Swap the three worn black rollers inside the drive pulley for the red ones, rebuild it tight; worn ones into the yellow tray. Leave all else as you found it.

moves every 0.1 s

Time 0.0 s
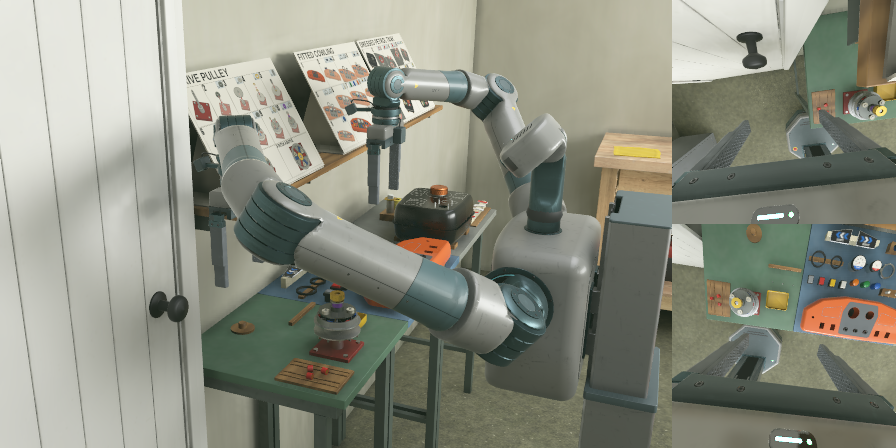C518 R532619679500600500540500592128e604566722 L458630583500600500540500592128e483578503

R501499499 L501499499500500500493
R506499507 L508506501500502500500
R515499520 L520516504500506500483
R525499536e528519518 L535530508500511500500
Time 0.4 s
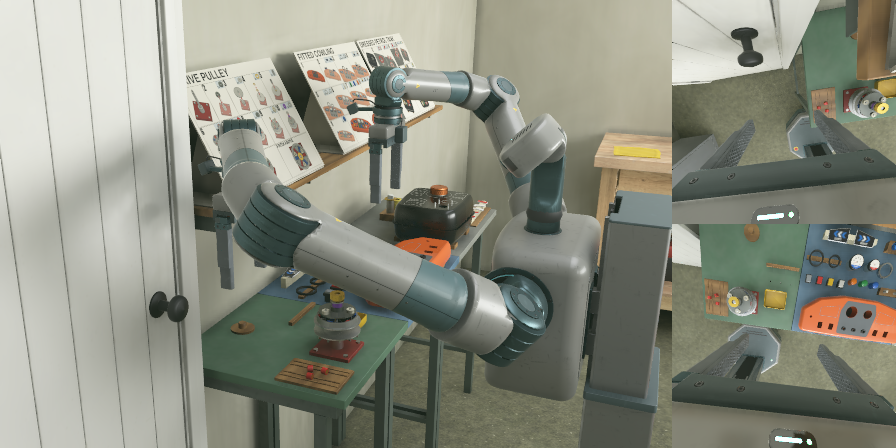C518 R535619682500600500540500592128e606568723 L460633583500600500543500590111e483579502

R534499549e539526522 L547540512500514500490
R540499558e544530523 L555548513500517500500
R542500561e545533522 L558551514500518500488
R540500558e541532519 L558550518500519500500
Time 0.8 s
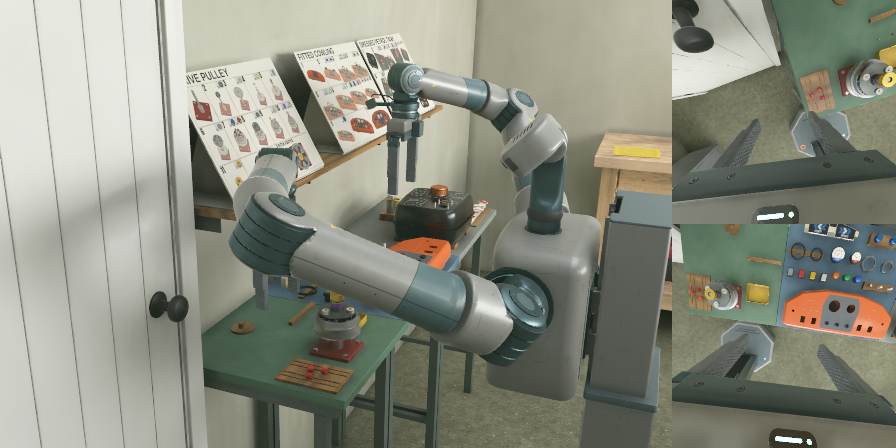C518 R545619698500600499540501592128e619577731 L475646587499600499557501582089e480583503

R536500551 L557547526501520499488
R526499537 L551537540501521499500e488506547
R516499522 L543525554501521499490e489504563
R507499509 L534513566500520499500e493499575
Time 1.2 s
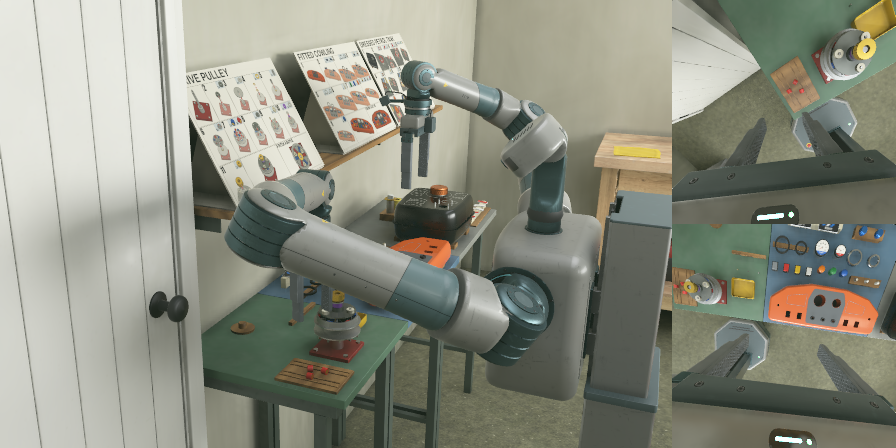C518 R554619711500600499540501592128e629585735 L491660598499600500574501568067e477585515

L526504573500519499490e498499581
L522499575500519499500e503500581
L520496577501519500491e507503579
L519495575501518500500e511504576
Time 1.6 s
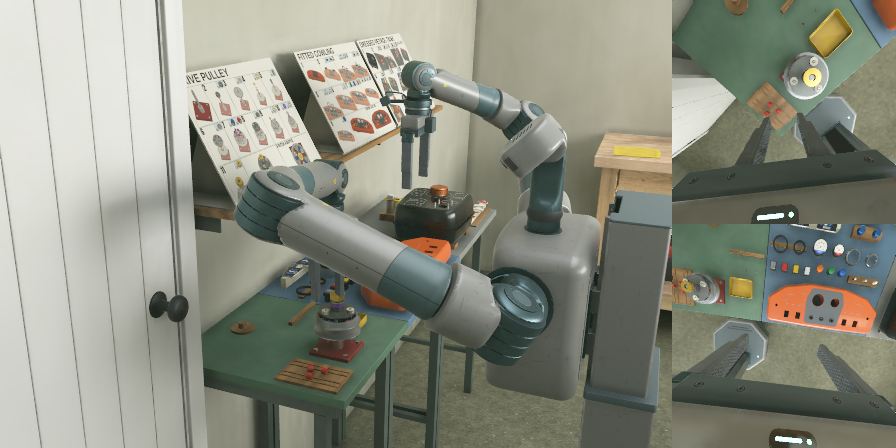C518 R555619712500600500540500592128e629585735 L500660626500600499588500548048e477584541

L518495572501517500500
L515501559501514500500
L510510541502510500500
L505515522
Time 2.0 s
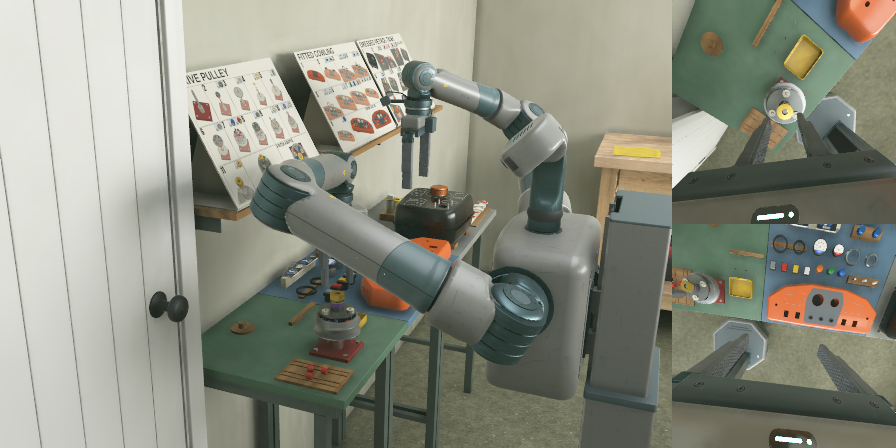C518 R555619713500600500540500592128e629585735 L504662644500600499594500534048e481587562

L502513508502502501497
L501508502501501501497
hold
hold
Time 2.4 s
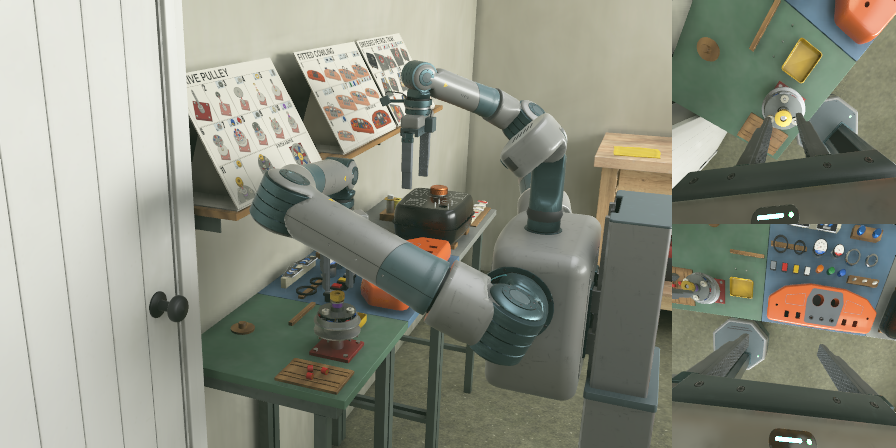C518 R555619712500600500540500592128e629585735 L505665646500600500594500533045e481589564

hold
hold
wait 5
R501498497 L501498497
hold
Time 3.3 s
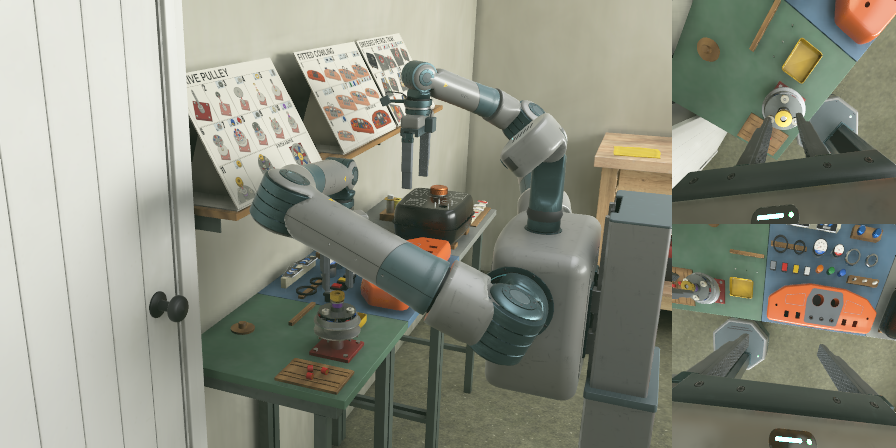C518 R555619712500600500540500592128e629585735 L505665646500600500594500533045e481589564

R501497497
hold
hold
hold
L500504499
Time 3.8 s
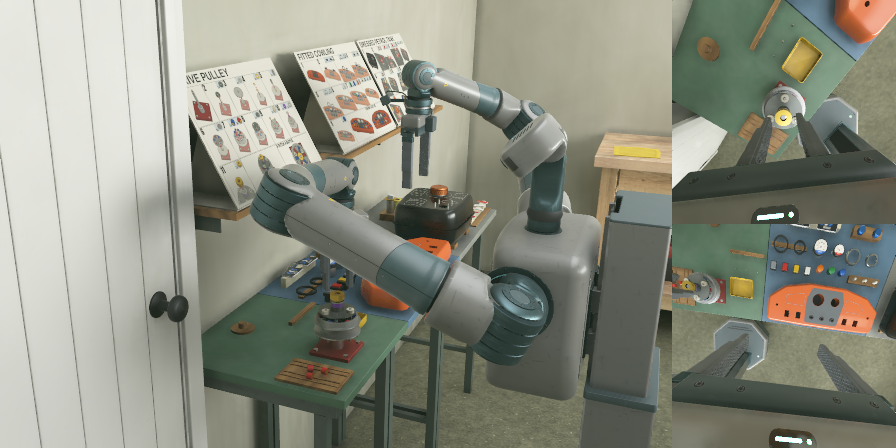C518 R555619712500600500540500592128e629585735 L505664645500600500594500533045e481589564

L500509498
L501515498
L501517498
L501514499
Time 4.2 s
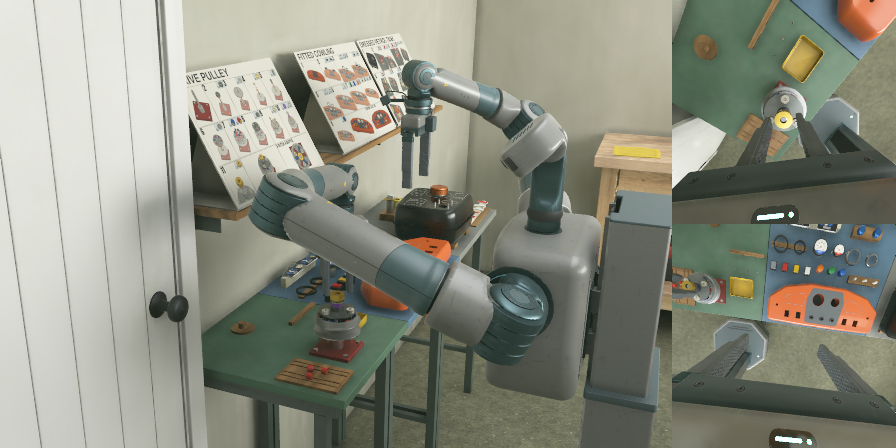C518 R555619712500600500540500592128e629585734 L505668645500600500594500533045e480591564

L501509499
L501504499
L501501498500500500460
L500500498500500500460e501499501
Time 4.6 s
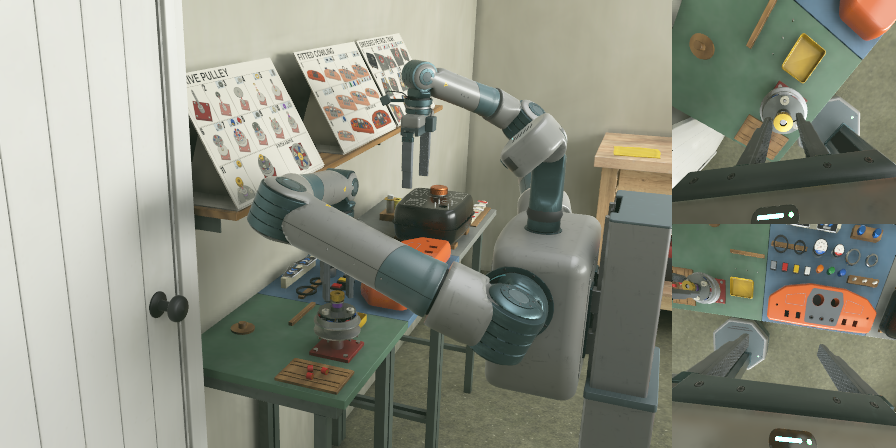C518 R555619712500600500540500592128e629585734 L505671645500600500594500533040e479592565

L500500499500500500460
hold
L501499499500496499500
L501499499501476499500
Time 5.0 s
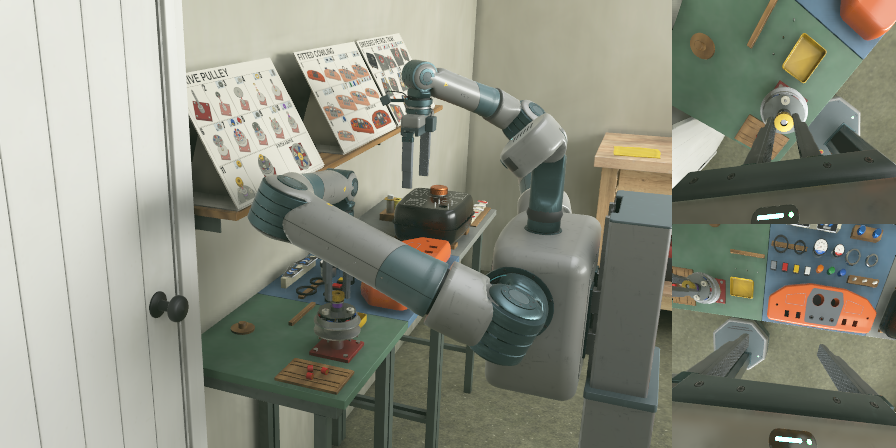C518 R555619712500600500540500592128e629585734 L504671645499600500594501534033e480592565

L501499499501452500500e506487501
L501499499501433500500
L501499499500424500500e512477503
L501499499500422500500
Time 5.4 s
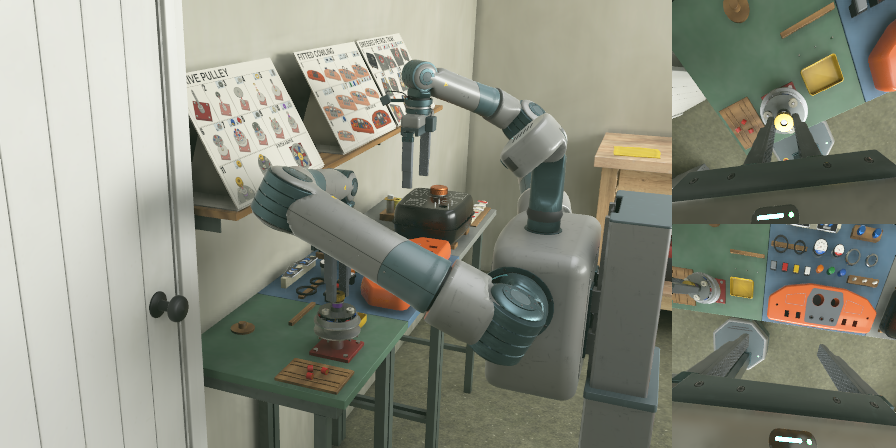C518 R555619712500600500540500592128e629585734 L504671645500600500559500581032e482587565

L501499499500421500500e515474504
L501499498500421500500
L501499498500421500500e518473505
L501499498500421500500
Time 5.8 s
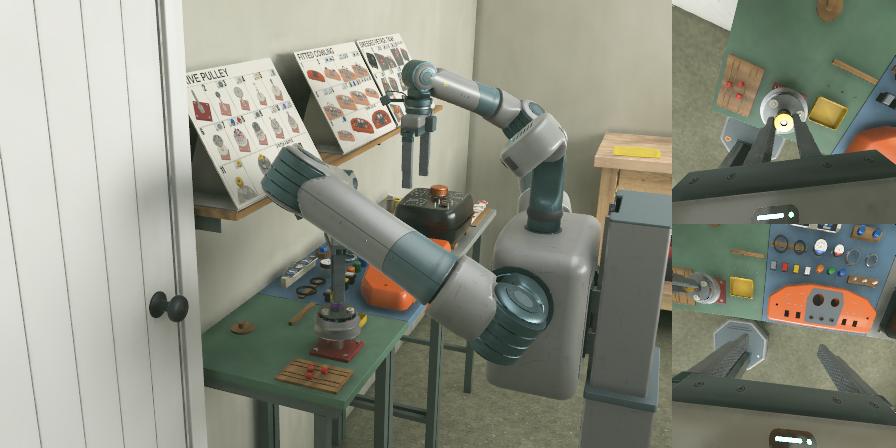C518 R555619712500600500540500592128e629585735 L505671645500600500476500597032e487578566

L501499498500421500500e522472507
L501499498500421500500
L501499498500421500500e527471510
L501499498500421500500
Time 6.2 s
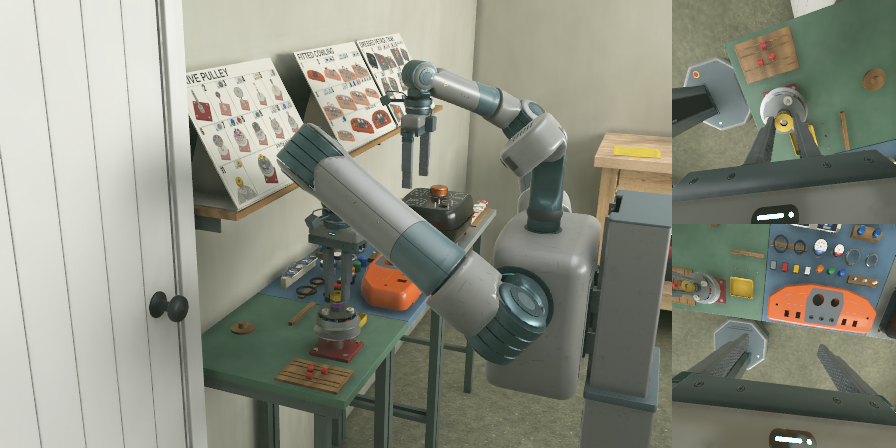C518 R555619712500600500540500592128e629585735 L504671645500600500415500553032e494569568

L501499497500421500500
L502499497500421500500e535473515
L502499497500421500500
L502499497500422500500
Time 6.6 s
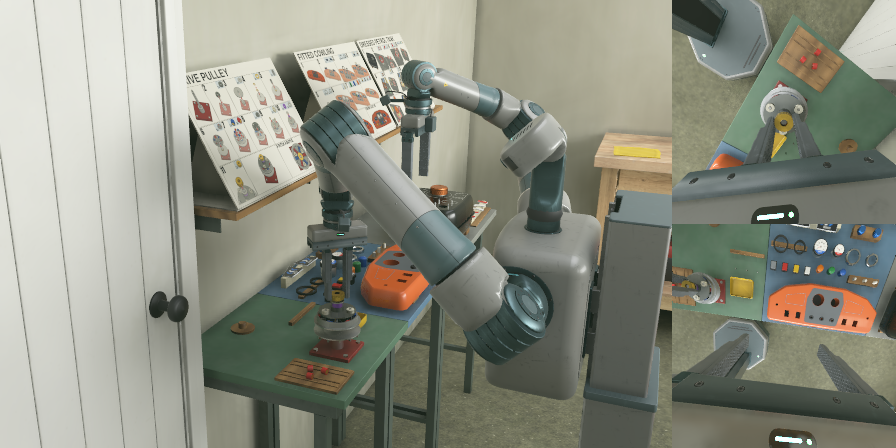C518 R555619712500600500540500592128e629585735 L504671645500600500409500459032e505560571

L502499497499422500500
L502499497499421500500
L502499497499422500500e544483524
L502499498499424500500
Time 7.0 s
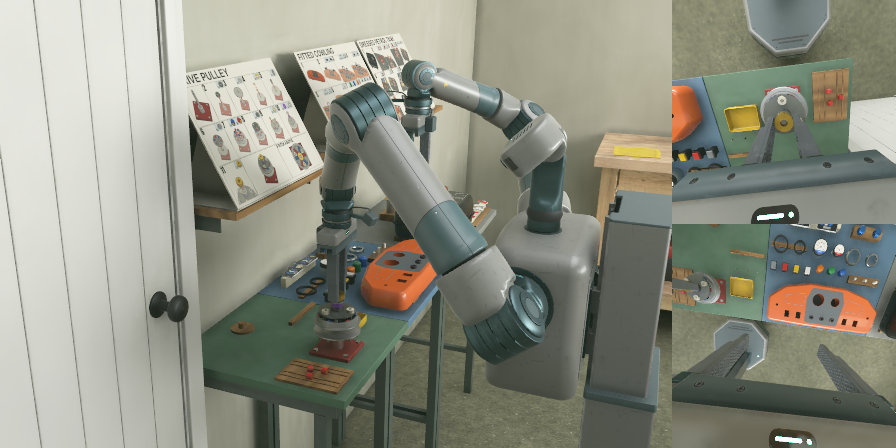C518 R555619712500600500540500592128e629585734 L504671645500600501473501404032e518553577

L502499498499428500500
L502499498500430500500e526495517
L502499498500431500500e514499510
L502499498500441500500e503501505
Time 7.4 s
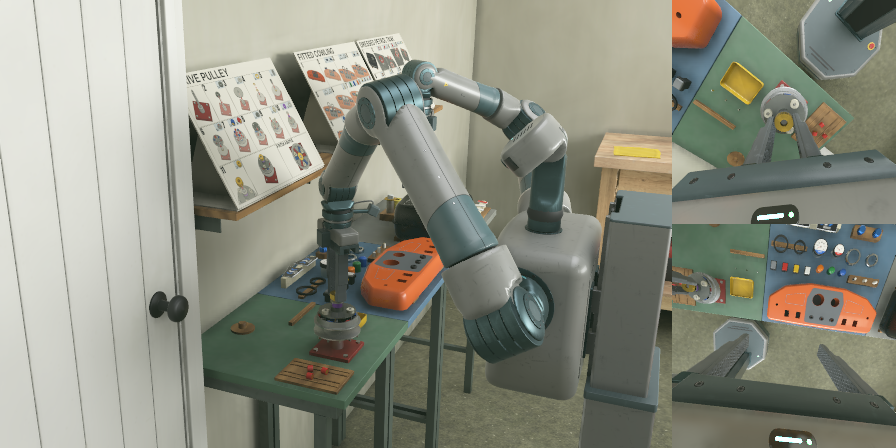C518 R555619712500600500540500592128e629585734 L504671645500600500549501413032e528549582

L502499498500461500500
hold
hold
hold
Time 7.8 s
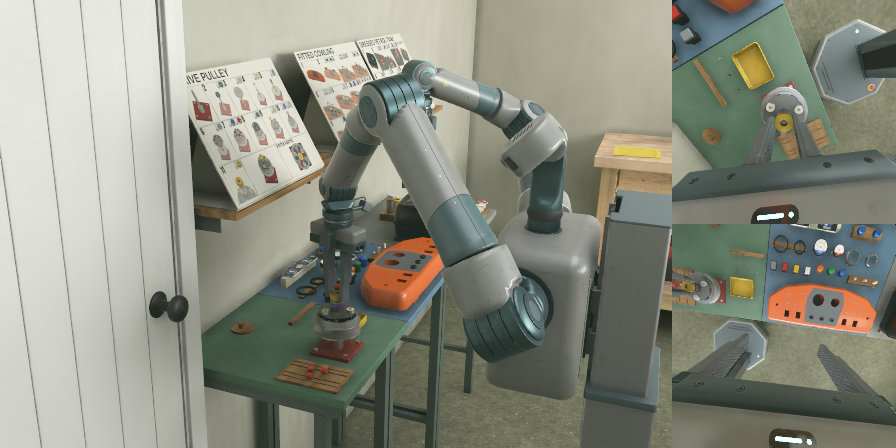C518 R555619712500600500540500592128e629585734 L504671645500600500575501434032e529549582

hold
L502499499500500500511
hold
hold
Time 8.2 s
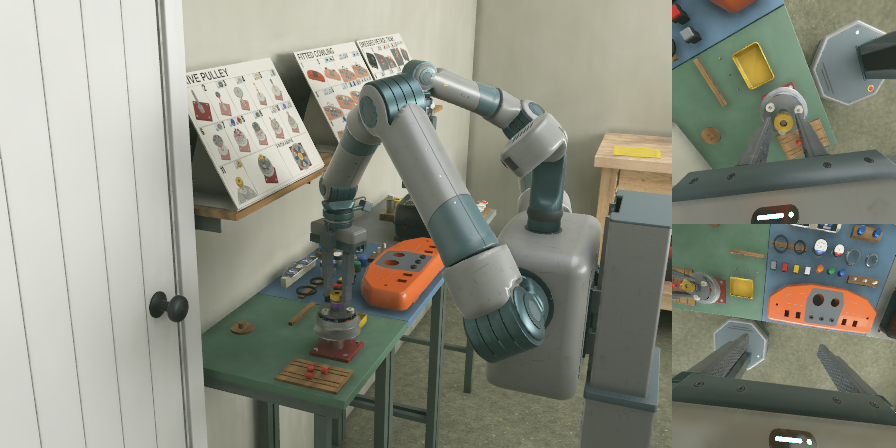C518 R555619712500600500540500592128e629585735 L505671645500600500576500435043e529549583

hold
L500500498500503500500
L500500498500521500500
L501500498500544499500e467511486
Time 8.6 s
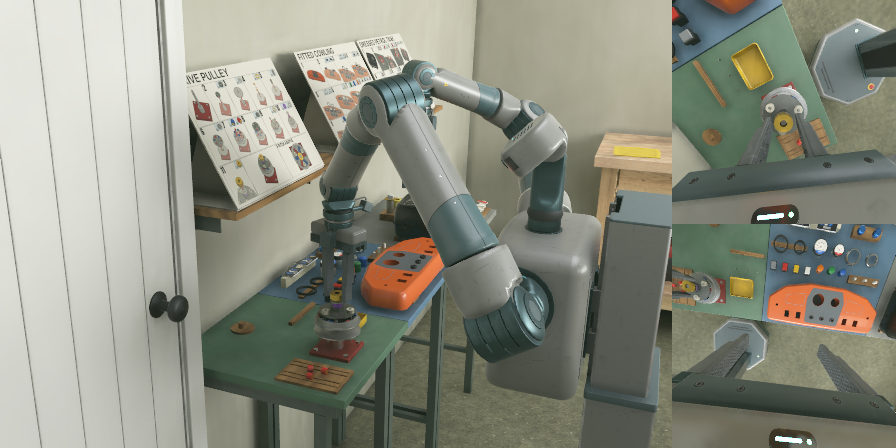C518 R555619712500600500540500592128e629585734 L505671645500600500575500434043e528549582

L502499499500563499500e442522474
R500499498 L500499499500573500500e435529471
L498499499501576500500
L498499499501577500500
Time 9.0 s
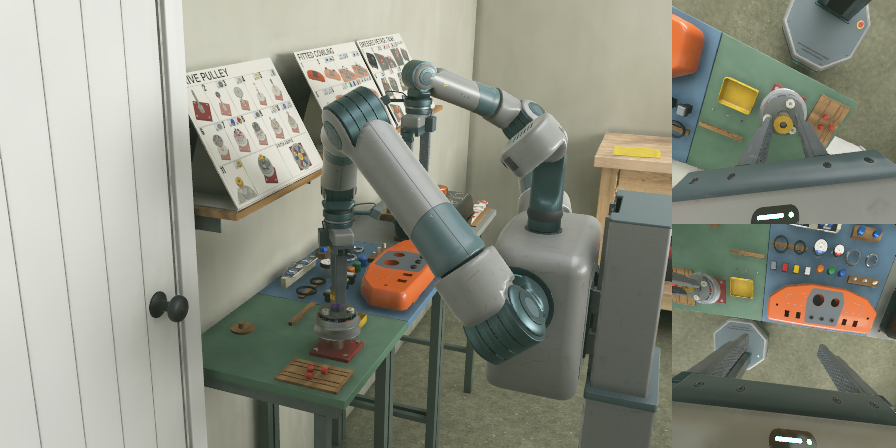C518 R555619712500600500540500592128e629585734 L505671645500600500518499402043e510556574

L500498500501578500500
L501498500501578500500
L500499499501578500500e467530490
L500500499500578500500
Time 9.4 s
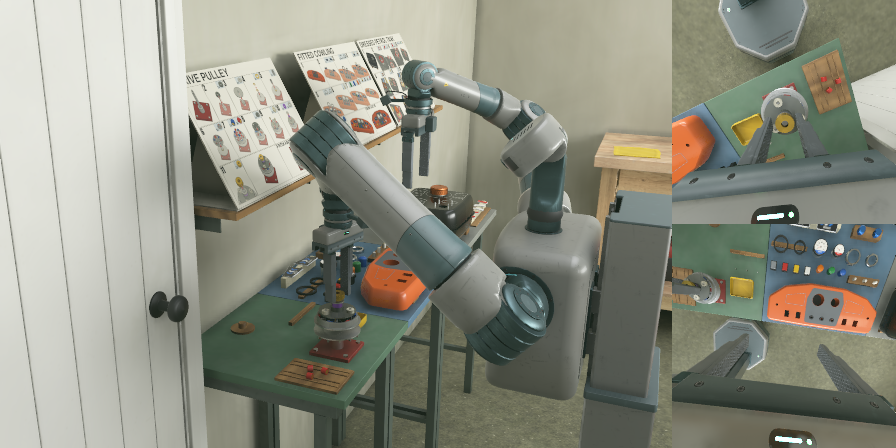C518 R555619712500600500540500592128e629585734 L505670645500600500429500430043e498566568

L500500498500579500500
L501499499500579500500
L500499499501579500500e477531494
L500499499501578500500
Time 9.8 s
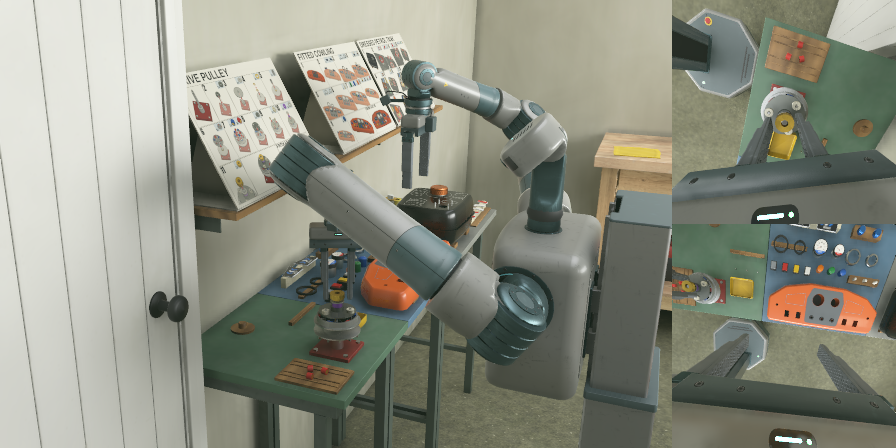C518 R555619712500600500540500592128e629585735 L505671645500600500400500510043e489575566

L500499499500578500500
L501499499500578500500
L501499499500579500500e484528499
L501500498500579500500
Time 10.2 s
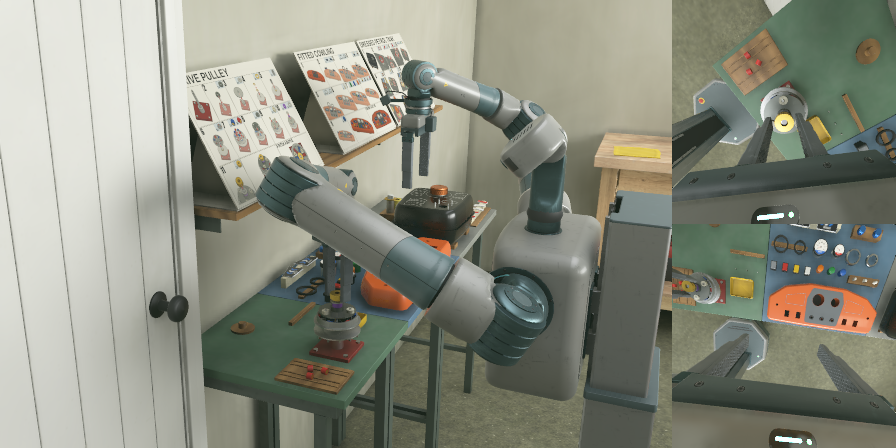C518 R555619712500600500540500592128e629585734 L504671645500600500443500582043e483585565

L501500498500579500500
L501499499500579500500e489525501
L500499499500578500500
L500499499500578500500
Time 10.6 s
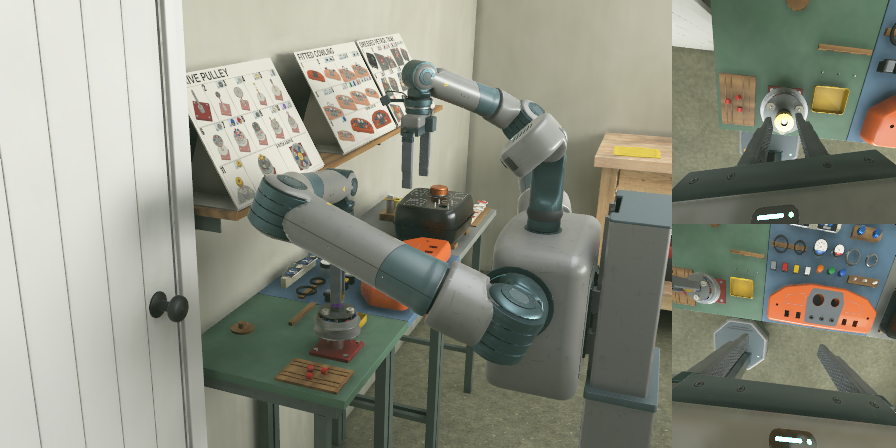C518 R555619712500600500540500592128e629585735 L505670645500600500527500596043e479592564

L500500498500579500500e493522503
L500499499500577500500
L501499499500559500500
L501499499500536501500
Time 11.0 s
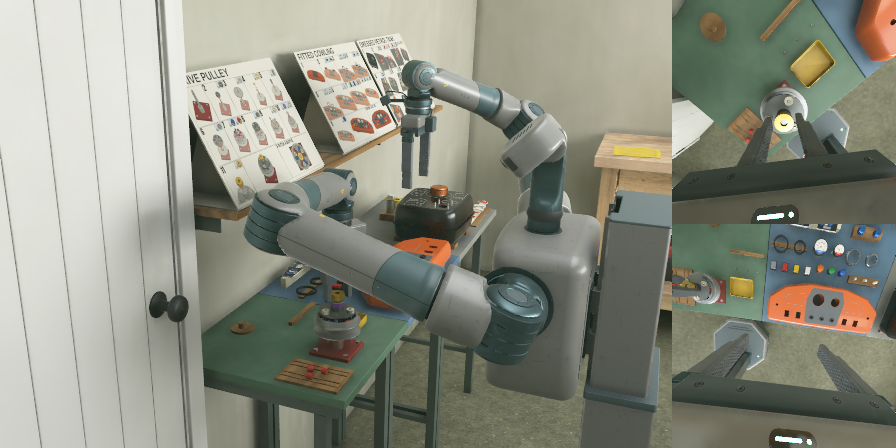C518 R555619712500600500540500592128e629585735 L504671645501600500589500546043e477599564

hold
hold
L501499498500501500500
hold
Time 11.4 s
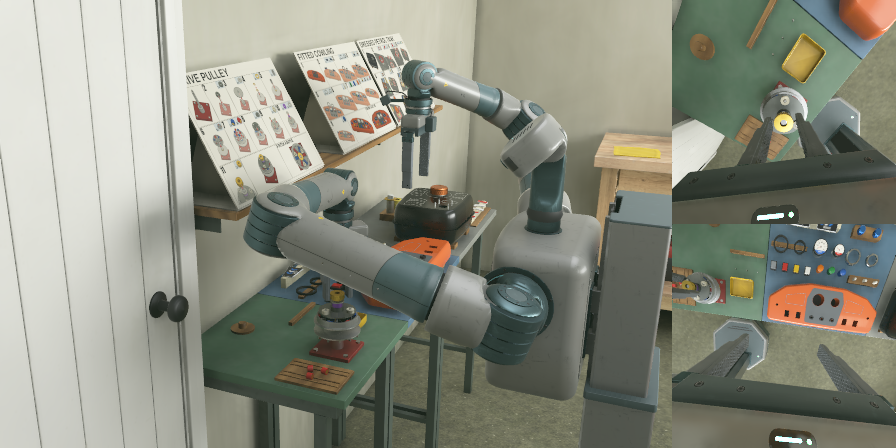C518 R555619712500600500540500592128e629585734 L505671645500600500594500533043e477600565

L501499498500490500460
L500499499500468500460
L501499499500446500460e505486500
L500499499500431500500
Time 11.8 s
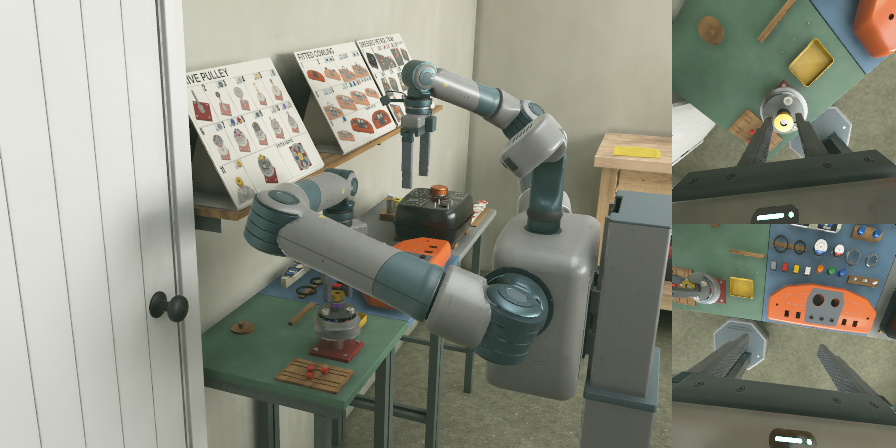C518 R555619712500600500540500592128e629585734 L505671645500600500587500549043e478598565

L501499499501424500500
L501499499501422500490e508479500
L501499499501421500490
L501499499500421500490e511476501
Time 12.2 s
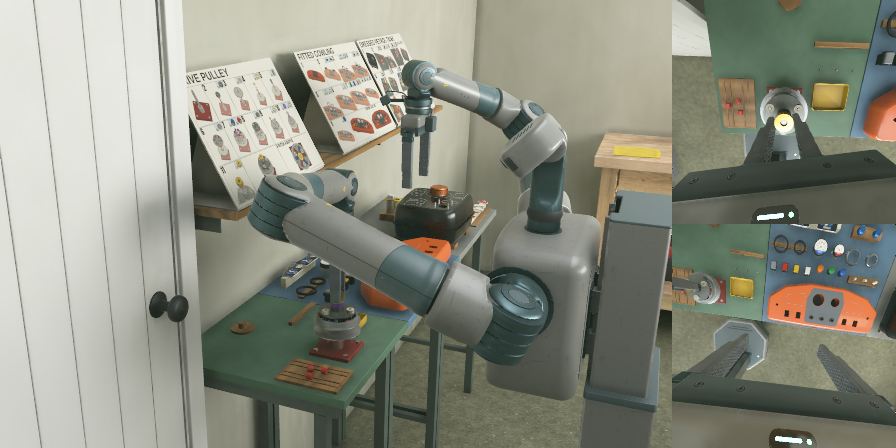C518 R555619712500600500540500592128e629585734 L505671645500600500523500597033e480591565

L500499498500421500500
L500499498500421500500
L501499498500421500500e514475503
L501499498500421500500
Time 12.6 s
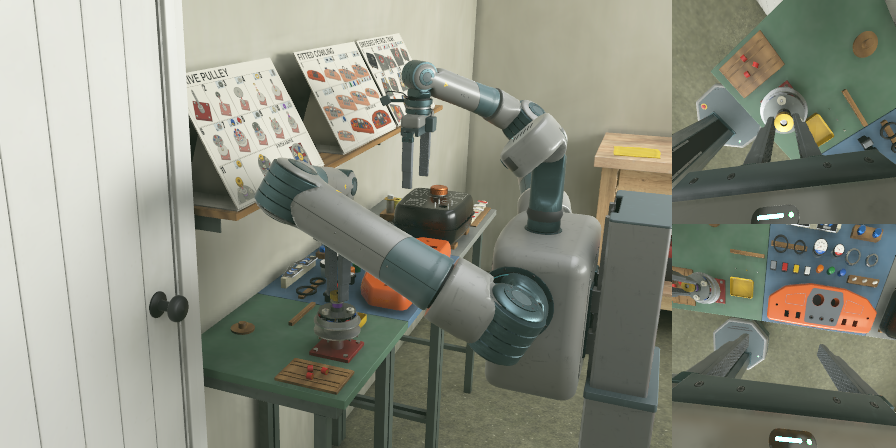C518 R555619712500600500540500592128e629585735 L504671645500600500432500573033e484583565

L501499498500421500500
L501499498500421500500e521472506
L501499498500421500500
L501499497500421500500
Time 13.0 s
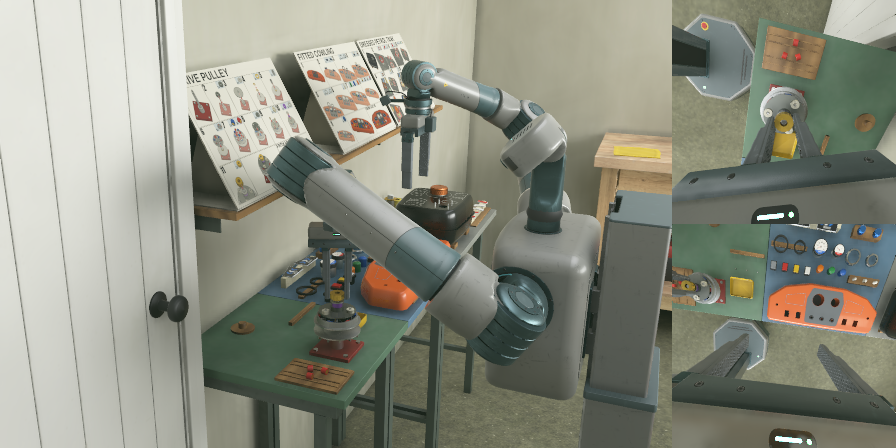C518 R555619712500600500540500592128e629585734 L504671645500600500400500495033e490574566

L501499497500421500500
L502499497500421500500e529471512
L502499497499422500500
L502499498499422500500
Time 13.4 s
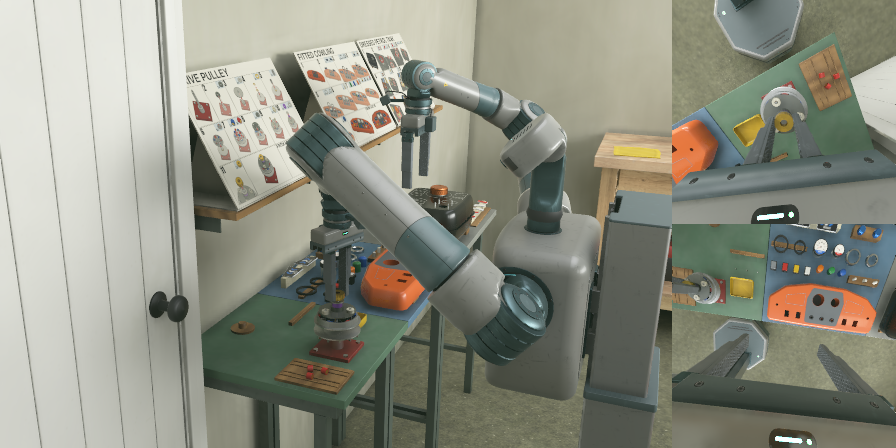C518 R555619712500600500540500592128e629585734 L504670645500600501440501420033e499564569

L502499498499421500500
L502499498500421500500e539475519
L502499498500421500500
L502499498499421500500
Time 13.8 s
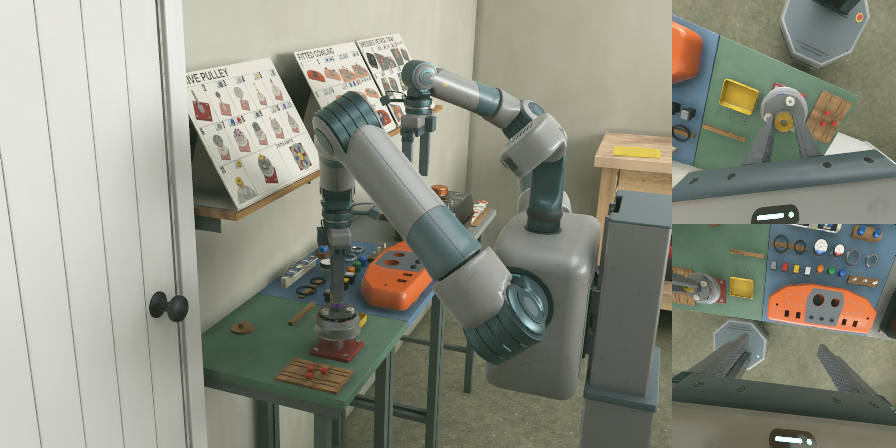C518 R555619712500600500540500592128e629585735 L504670645500600501522501403033e511556573

L502499498499430500500
L502499498500453500500
L502499499500476500500
L502499499500491500500
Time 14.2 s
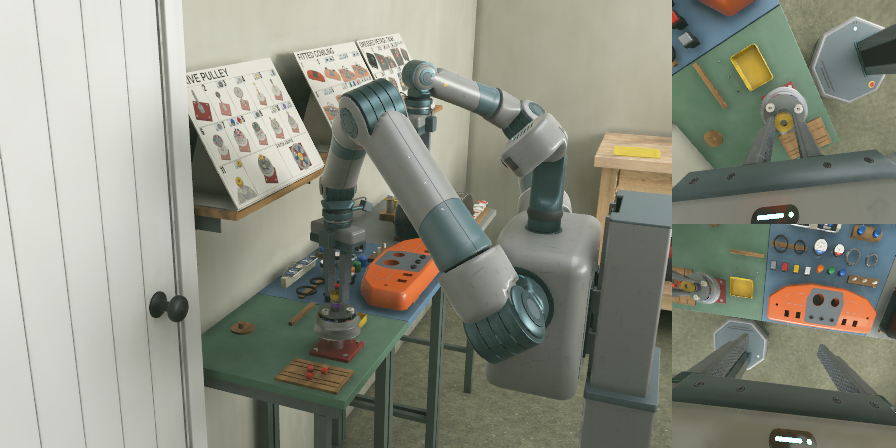C518 R555619712500600500540500592128e629585734 L504670645500600500574500433033e520552578

hold
hold
hold
L502499499500501500510
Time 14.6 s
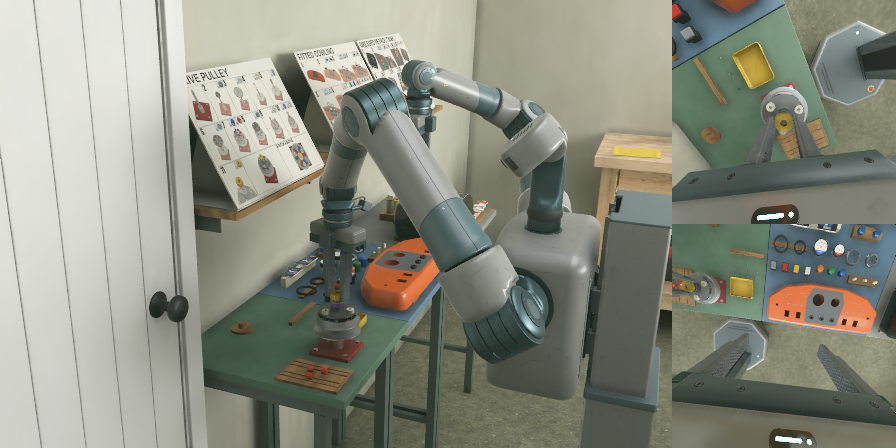C518 R555619712500600500540500592128e629585734 L504670645500600500576500435033e521551578

hold
hold
hold
L500499498500501500500
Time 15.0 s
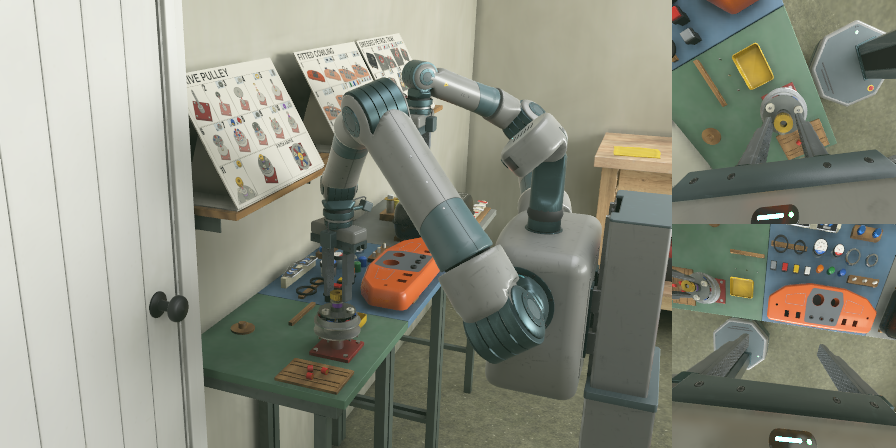C518 R555619712500600500540500592128e629585734 L505670645500600500576500435043e521551578

L501500498500519500500e474513490
L501499498500541500500e454523481
L500499499500561500500
L498499499500572500500
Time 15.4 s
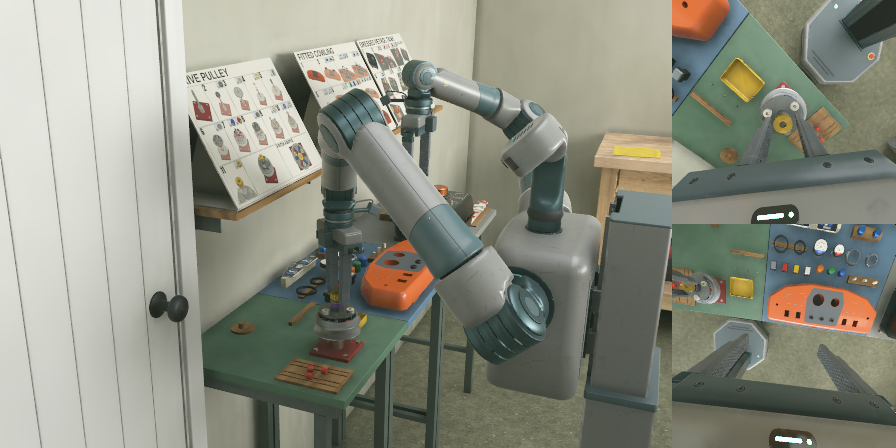C518 R555619712500600500540500592128e629585734 L505670645500600500541500409043e511556574

L499499499500576500500
L501499499500578500500
L501499499500578500500
L500499499501578500500
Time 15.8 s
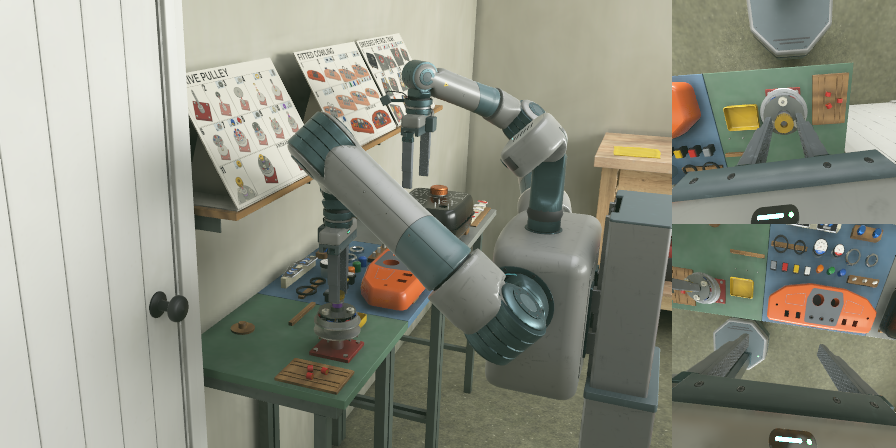C518 R555619712500600500540500592128e629585735 L505670645500600500457500410043e498565569

L500499499501578500500e472531492
L500499499500579500500
L501499499500579500500
L500499499500579500500e479531496
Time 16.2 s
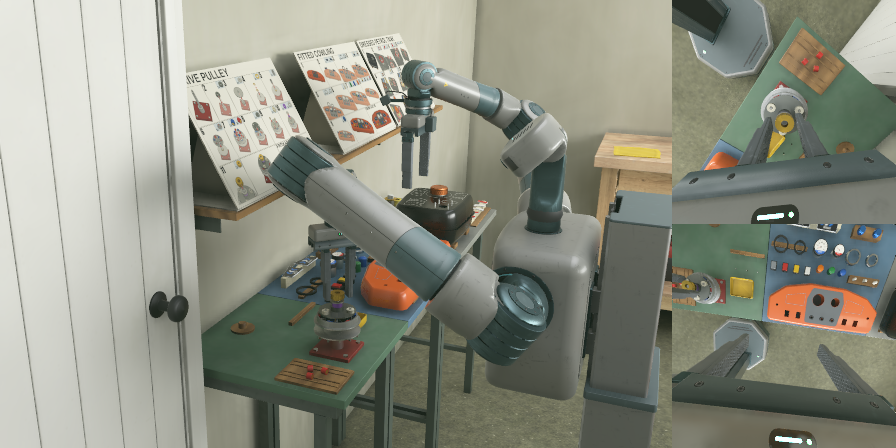C518 R555619712500600500540500592128e629585735 L505670645500600500403500475043e489575566

L500500499500578500500
L500500499500578500500
L501499499500578500500e484528499
L501499499500579500500
